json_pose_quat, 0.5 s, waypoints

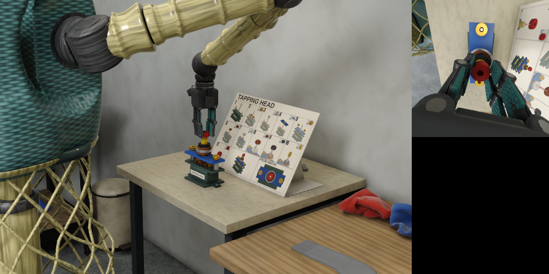R 543 -163 184, 0 0 -100, 92 -39 0, 30. Base. Camera -811 -1478 708, 69 67 -28, 70 -72 1
{"arm": {"position": [0.543, -0.163, 0.184], "rotation": [0.000, 0.834, 0.552, -0.001], "gripper": 0.030}, "base": [0.000, 0.000, 0.000]}

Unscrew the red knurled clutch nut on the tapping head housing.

{"arm": {"position": [0.543, -0.163, 0.185], "rotation": [0.002, 0.837, 0.547, 0.000], "gripper": 0.043}}
